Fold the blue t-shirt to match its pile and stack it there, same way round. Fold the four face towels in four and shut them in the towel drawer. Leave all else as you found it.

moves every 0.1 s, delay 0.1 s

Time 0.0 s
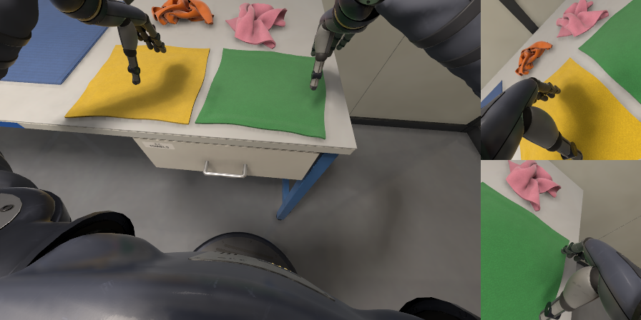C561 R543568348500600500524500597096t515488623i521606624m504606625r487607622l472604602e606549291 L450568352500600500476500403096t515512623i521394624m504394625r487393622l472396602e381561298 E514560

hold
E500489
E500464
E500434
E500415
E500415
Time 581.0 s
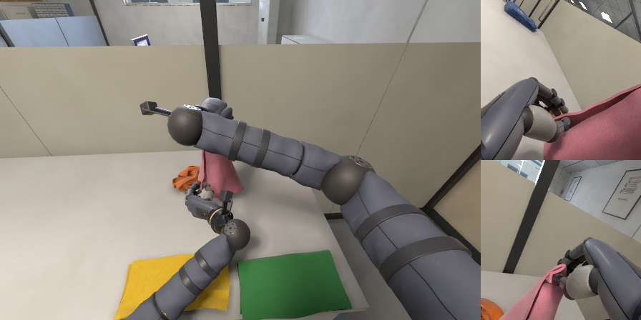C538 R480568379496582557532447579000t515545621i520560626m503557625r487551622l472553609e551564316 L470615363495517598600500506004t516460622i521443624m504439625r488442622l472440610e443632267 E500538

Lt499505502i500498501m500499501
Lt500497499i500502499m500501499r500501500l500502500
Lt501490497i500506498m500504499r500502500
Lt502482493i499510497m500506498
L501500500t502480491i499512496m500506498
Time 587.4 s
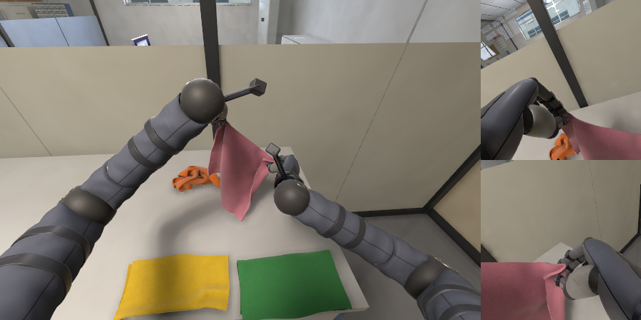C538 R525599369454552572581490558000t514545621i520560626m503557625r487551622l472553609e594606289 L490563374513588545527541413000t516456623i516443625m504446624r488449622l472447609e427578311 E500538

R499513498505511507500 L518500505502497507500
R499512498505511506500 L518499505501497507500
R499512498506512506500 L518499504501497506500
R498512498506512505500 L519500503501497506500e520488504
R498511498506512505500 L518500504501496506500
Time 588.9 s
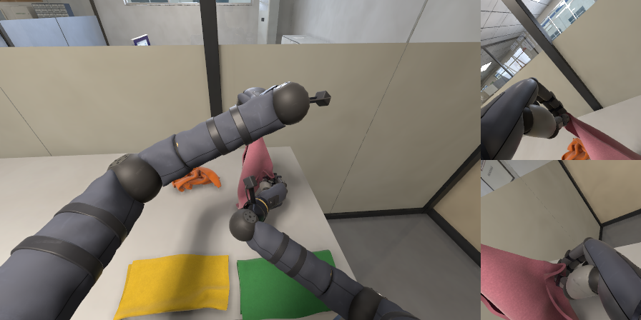C538 R524611368489524596599500511000t514545621i520560626m503558626r487551622l472553609e568624280 L511563380484587547529550418000t516456623i516443625m504446624r488449622l472447609e453563315 E500538

hold
hold
hold
hold
hold
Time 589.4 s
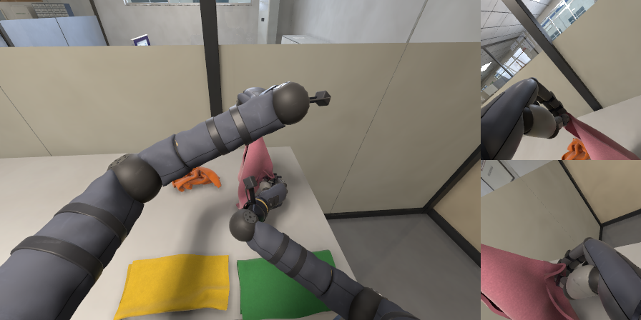C538 R524611368489524596599500512000t514545621i520560626m503558626r487551622l472553609e568624280 L511563380484587547529550418000t516456623i516443625m504446624r488449622l472447609e453563315 E500538

hold
hold
hold
Rt504522489m501490496
R500499499t503513494i500485494m501494497r500502500l500503501
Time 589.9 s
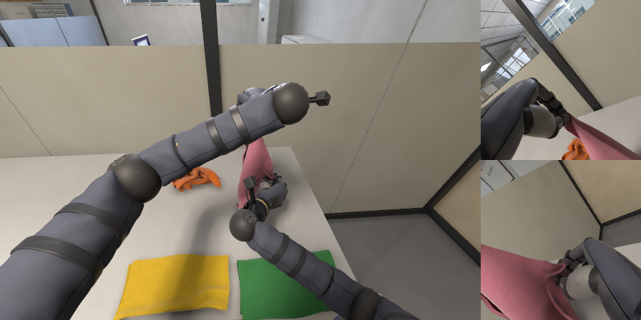C538 R524611368489524596599500512000t514545621i520560626m503558626r487551622l472553609e568624280 L511563380484587547529550418000t516456623i516443625m504446624r488449622l472447610e453563315 E500538

Rt502498501i501495498m501500499r500507500l499507501
R500500498t501489503i501500499m501502499r500509500l500508500
R500500498t501482503i501505499m501508499r501508499l501510500
Rt500487502i500503499m500504500r500505500l501505500
R500499499t500487501i500509500m500508500r500509500l501508500
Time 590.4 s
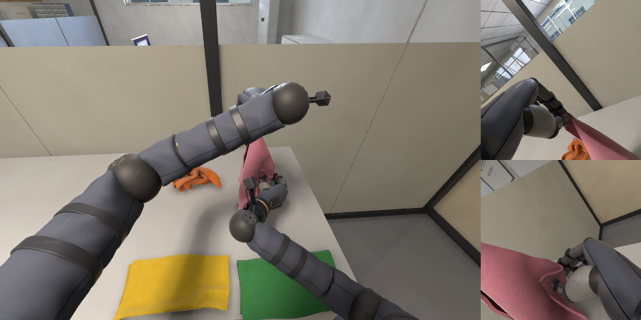C538 R524610367489524596599500511015t515532624i521562625m504563625r488561621l472564610e568625280 L511563380484587547529550418000t516456623i516443625m504446624r488449622l472447609e453563315 E500538

R500499498t500496500i500504500m500503500r500506500l500505500
Rt500493500i500508500m500508500r500509500l500509500
R501500498t500498499i500503500m500503500r500504500l500504500
R503499492t500496500i500505500m500505500r500505500l500505500
R505499487t500497500m500503500r500504500l500503500
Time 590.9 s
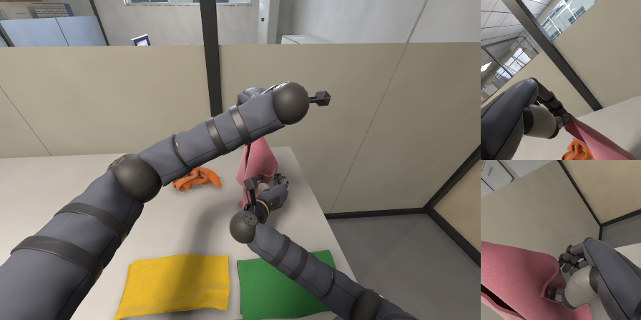C538 R525610366489524596599500511033t515523624i521571625m504571625r488571622l473573610e569625279 L511563380484587547529550418000t516456623i516443625m504446624r488449622l472447610e453563315 E500538

R506499484t500497500i500503500m500503500l500504500
R506499484t500497500i500503500m500503500r500503500
R506498484i500502500e504506488
R506500485e501510482
R508506486500498500500e504512476
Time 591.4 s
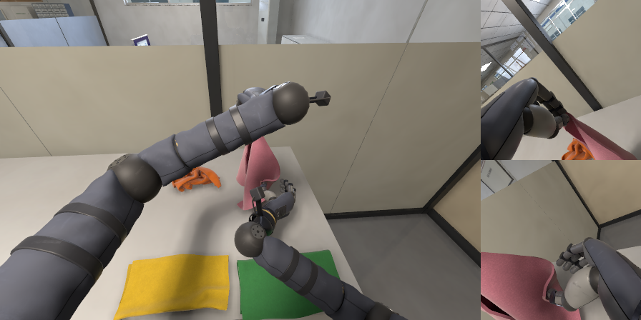C538 R528610358489525596599500512041t515519624i521575625m504575625r488576622l473577610e572627274 L511563380484587547529550418000t516456623i516443625m504446624r488449622l472447610e453563315 E500538

R509511488500495500500e510511472
R511513488500495500500
R511514488500495500500
R510515489500494500500
R509515489501494500500
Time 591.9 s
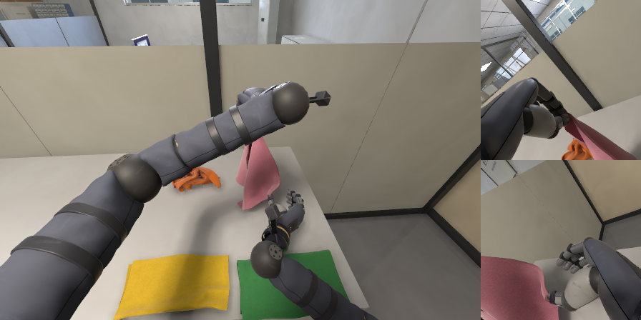C538 R533616351480525595598500520042t515519624i521575625m504575625r488576622l473577610e579632261 L511563380484587547529550418000t516456623i516443625m504446624r488449622l472447609e453563315 E500538

R510514489501494500500
R510513489500495500500
R506508493
R501503498500499500500
hold
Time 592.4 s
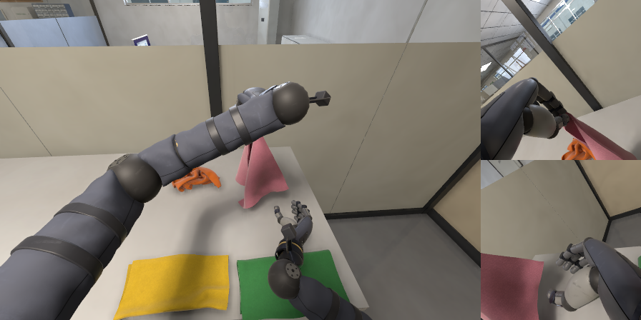C538 R537622346473524593596500528042t515519624i521575625m504575625r488576622l473577610e590631253 L511563380484587547529550418000t516456623i516443625m504446624r488449622l472447609e453563316 E500538

hold
hold
hold
hold
hold
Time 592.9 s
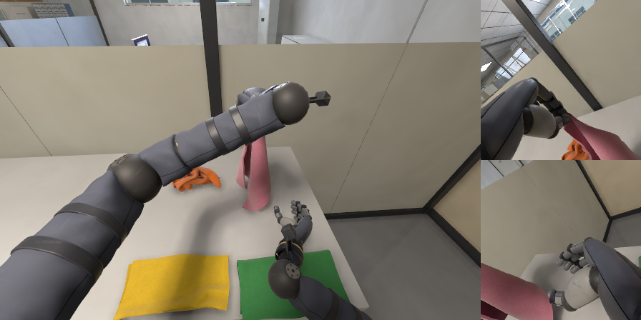C538 R537622346472524593596500528042t515519624i521575625m504575625r488576622l473577610e590631253 L511563380484587547529550418000t516456623i516443625m504446624r488449622l472447610e453563315 E500538

hold
hold
hold
hold
hold
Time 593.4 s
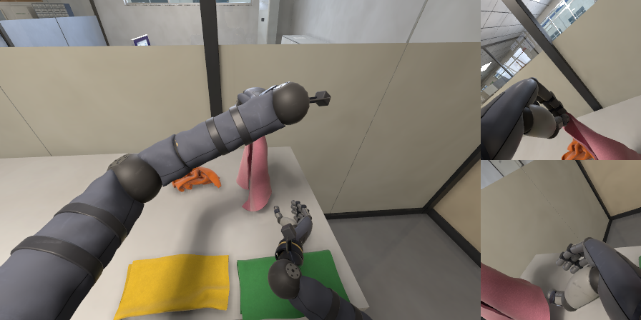C538 R537622346472524593596500528042t515519624i521575625m504575625r488576622l473577610e590631253 L511563380484587547529550418000t516456623i516443625m504446624r488449622l472447610e453563315 E500538

hold
hold
hold
hold
hold
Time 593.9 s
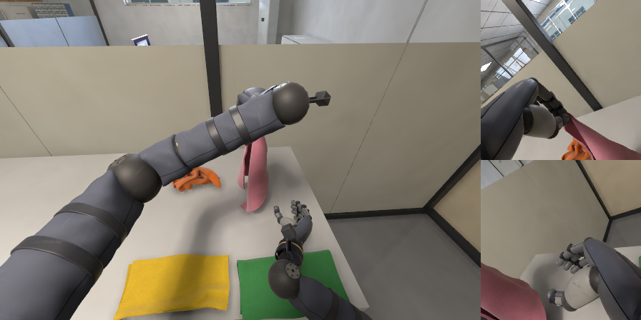C538 R537622346472524593596500528042t515519624i521575625m504575625r488576622l473577610e590631253 L511563380484587547529550418000t516456623i516443625m504446624r488449622l472447609e453563315 E500538

hold
hold
hold
hold
hold
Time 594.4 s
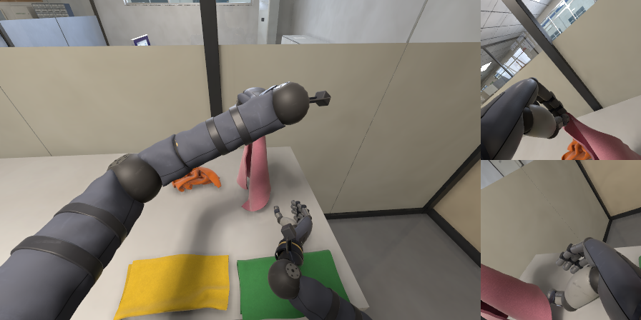C538 R537622346472524593596500528042t515519624i521575625m504575625r488576622l473577610e590631253 L511563380484587547529550418000t516456623i516443625m504446624r488449622l472447610e453563315 E500538

hold
hold
hold
hold
hold
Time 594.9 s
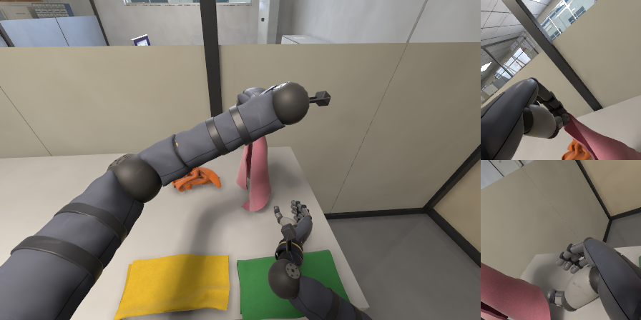C538 R537622346472524593596500528042t515519624i521575625m504575625r488576622l473577610e590631253 L511563380484587547529550418000t516456623i516443625m504446624r488449622l472447610e453563315 E500538

hold
hold
hold
hold
hold
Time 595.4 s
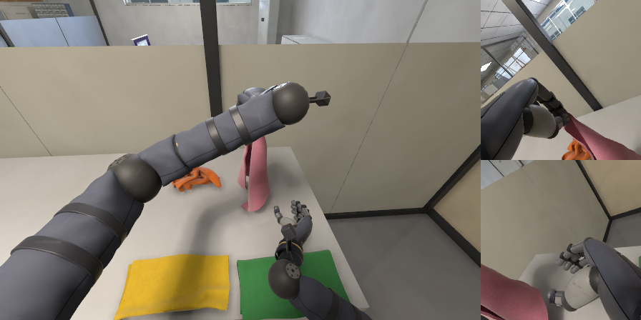C538 R537622346472524593596500528042t515519624i521575625m504575625r488576622l473577610e590631253 L511563380484587547529550418000t516456623i516443625m504446624r488449622l472447610e453563315 E500538

hold
hold
hold
hold
hold
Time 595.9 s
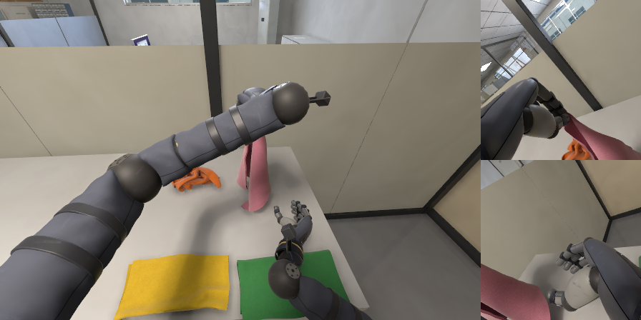C538 R537622346472524593596500528042t515519624i521575625m504575625r488576622l473577610e590631253 L511563380484587547529550418000t516456623i516443625m504446624r488449622l472447609e453563315 E500538

hold
hold
hold
hold
hold
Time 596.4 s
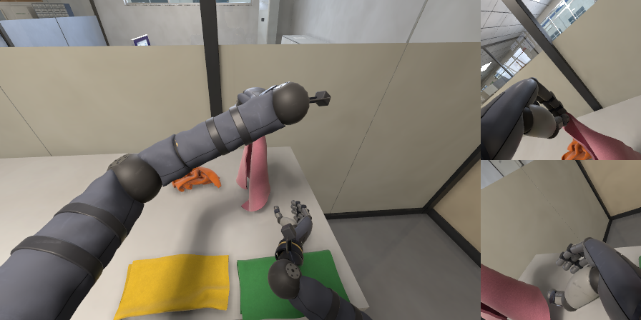C538 R537622346472524593596500528042t515519624i521575625m504575625r488576622l473577610e590631253 L511563380484587547529550418000t516456623i516443625m504446624r488449622l472447609e453563315 E500538

hold
hold
hold
hold
hold
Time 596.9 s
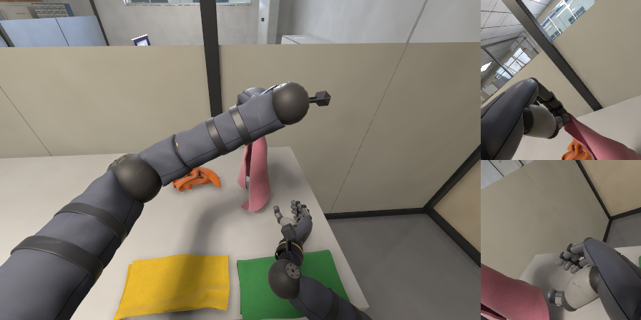C538 R537622346472524593596500528042t515519624i521575625m504575625r488576622l473577610e590631253 L511563380484587547529550418000t516456623i516443625m504446624r488449622l472447610e453563315 E500538

hold
R502500500500499500500 L499497500500501500500
R504500500500498500500 L499494500500503500500
R505500500500498500500 L499491499499505500500
R506499500500497500500 L498489499499506500500
R508499501500495500500 L497485499499507499500
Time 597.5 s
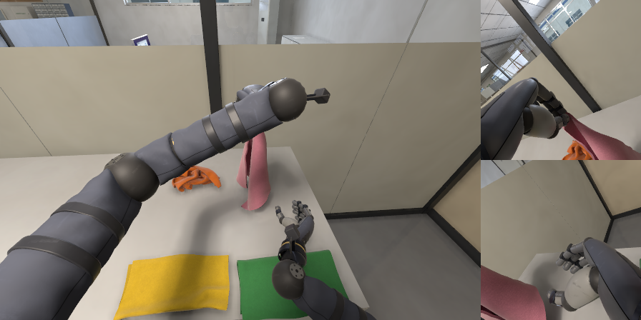C538 R538622346470524592595500530042t515519624i521575625m504575625r488576622l473577610e592630252 L511561379486587547525550417000t516456623i516443625m504446624r488449622l472447609e451562316 E500538

R510500501500494500500e521489498 L497483499499509499500
R510500500500494500500e522488498 L497485499499510500500
R509500500500494500500 L497488499498511500500
R508500501500495500500 L497492499498511500500
R507500501500495500500e511494492 L496496499499511500500
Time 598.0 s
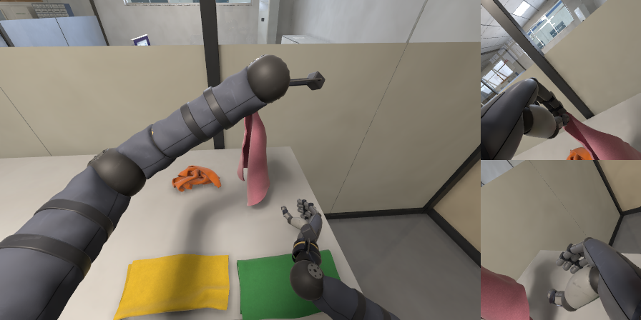C538 R543622347461524589592500540042t515519624i521575625m504575625r488576622l473577610e603624251 L510553379494588547511547413000t516456623i516443625m504446624r488449622l472447609e445560316 E500538

R506500501500495500500e509496490 L496499499499511499500
R505500500500495500500e508496491 L496499499498511499500
R505500501500495500500e508496492 L497499499498511500500
R506500501500495500500e507496492 L497499499498511500500
R505500501500496500500e506496493 L497500499498511500500
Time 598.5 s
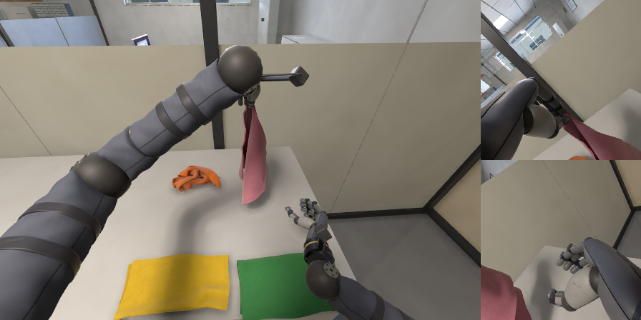C538 R546622347453524585587500549042t515519624i521575625m504575625r488576622l473577610e608621246 L508552379504589545492545411000t517456623i516443625m504446624r488449622l472447610e438562315 E500538

R504500501500496500500e506496494 L497499499499512500500
R504499502500496500500e505496494 L497499500499512500500
R504500502500496500500e505497494 L497500500498511500500
R504500502500496500500e505497494 L497499499498511500500
R504500502500496500500e504497494 L497499499499511501500
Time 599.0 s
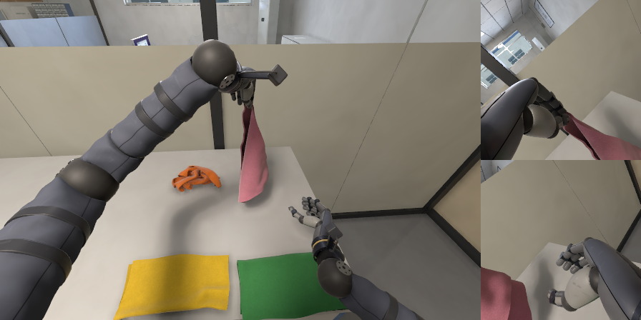C538 R548622348446524581583500556042t515519624i521575625m504575625r488576622l473577610e611619243 L507552378513591540473542413000t517456623i516443625m504446623r488449622l472447610e431564314 E500538

R504500502500496500500e504497494 L497499499499511501500
R503500502500496500500e504497495 L497500499499511500500
R503499502500496500500e504497496 L497500499499511500500
R503499502500496500500e504497496 L497500500499511501500
R503500502500495500500e504498496 L497500500499511501500
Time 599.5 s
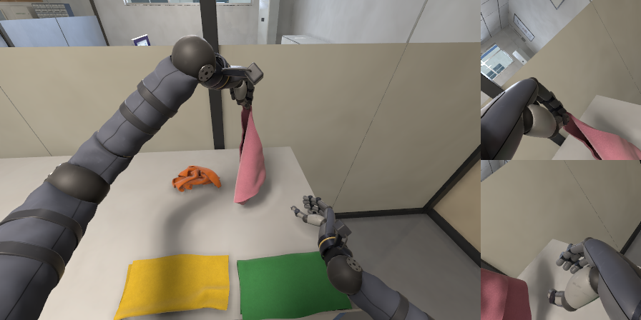C538 R550622349440524576578501562042t515519624i521575625m504575625r488576622l473577610e613618240 L506552377520592535455540420000t517456623i516443625m504446623r488449622l472447609e427565313 E500538

R504500502500495500500e504498496 L498499499499511500500
R504500502500496500500e503497497 L498499499499511500500
R503500502500496500500e503496498 L497500499499511500500
R503500502500496500500e503497498 L497500499499511500500
R503500503500496500500e503498498 L497500499499511501500
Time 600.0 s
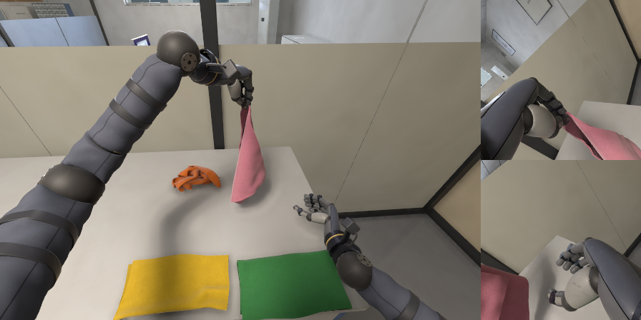C538 R551622350433524570573501569042t515519624i521575625m504575625r488576622l473577610e615616238 L505552377526592528438538431000t517455623i516443625m504446623r488449622l472447609e424566313 E500538

R503501503500496500500e502498499 L498499499500512501500
R503500503500496500500e503497499 L498499499500511500500
R502500502500496500500 L498501499499511500500
R502500503500496500500 L498501499499511501500
R503500504500496500500 L498500499500511501500
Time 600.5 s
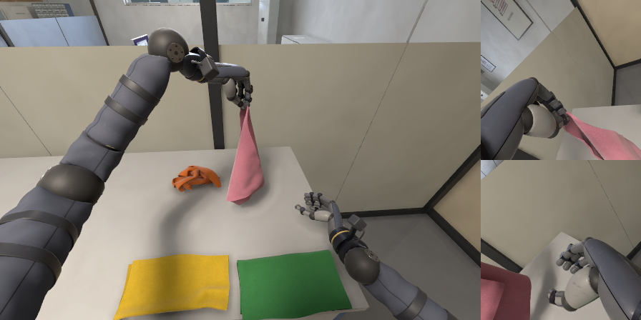C538 R552622352428524565567501574042t515519624i521575625m504575625r488576622l473577610e617615238 L504552376530593521425537445000t517455623i516443626m504447623r488449622l472447609e424566313 E500538

R503500504500496500500 L498500499500511500500
R503500503500496500500 L498500499500511500500
R502501503500496500500 L498500499500511501500
R502501504500496500500 L498501499500511501500
R502501505500495500500 L497501498499512501500
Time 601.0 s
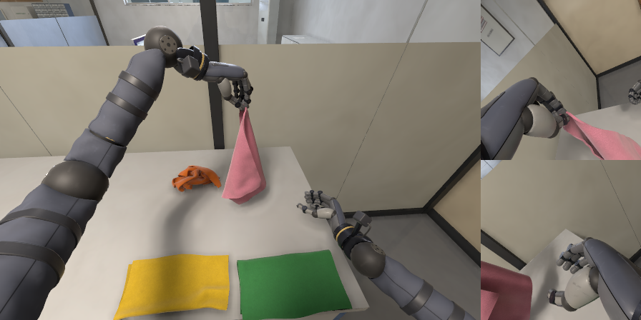C538 R554623353423524559561501579042t515519624i521575625m504575625r488576622l473577610e620611240 L503552375533593515414536463000t518455622i516443626m504447623r488449622l472447609e427565313 E500538

R502502505500494500500 L497501498499512500500
R501501506500494500500 L498501499500511500500
R501502508500493500500 L498504499500510501500
R501501509500492499500 L498507498500510501500
R501501508500492500500 L498512498500508500500
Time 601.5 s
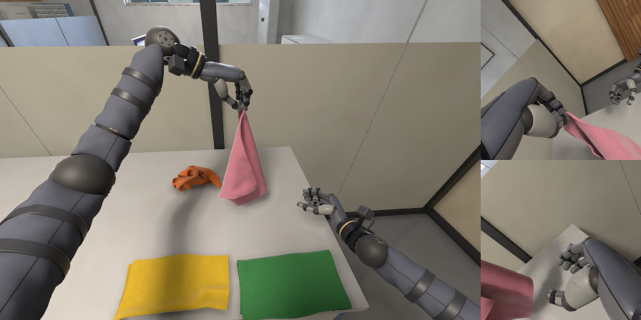C538 R554624357417524550552501585042t515519624i521575625m504575625r488576622l473577610e623607244 L501554374534594507408535481000t518455622i516443626m504447623r488449622l472447609e431563314 E500538

R500502507500493500500 L498516499500505500500m500505498
R500502506500495500500 L498516499500503500500
R500501505500497500500 L498512499500502500500
R500501503500497500500 L499509499500502500500
R500500502 L500506499
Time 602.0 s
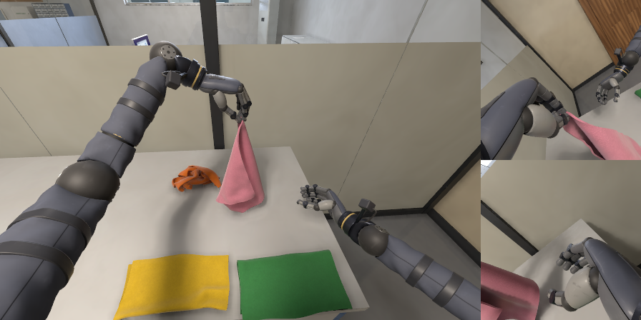C538 R554625360412524541542500591042t515519624i521575625m504575625r488576622l473577610e625602250 L501561374534594504407535490000t518455622i516443626m504447623r488449622l472447609e431566314 E500538

hold
hold
hold
hold
hold
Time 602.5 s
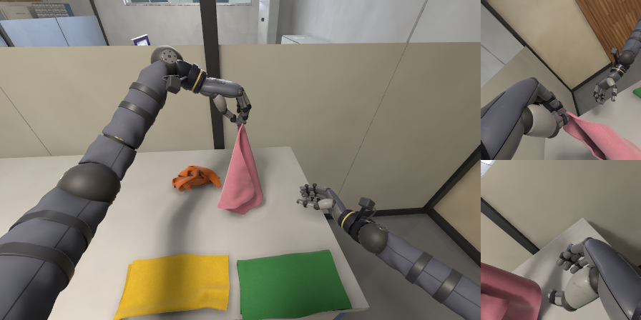C538 R554625361411524539540501592042t515519624i521575625m504575625r488576622l473577610e625601251 L501563374534594503407535492000t518455622i516443626m504447623r488449622l472447609e431567314 E500538

hold
hold
hold
R500500500
hold
